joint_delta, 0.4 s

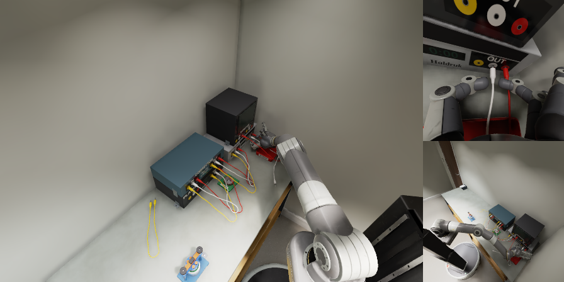R joints 75 85 -31 52 107 57 -65, 235 -874 40, 58 -63 -51, -54 -77 34, 17, tips 0 -21 158, 30 123 159, 0 19 161, -30 116 164. Torso joints 822. Base. Camera 378 272 1017, 11 -74 -67, -99 -14 -1

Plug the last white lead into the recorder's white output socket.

R501502500499500500500499t500500500i500502498m500501500r500511491
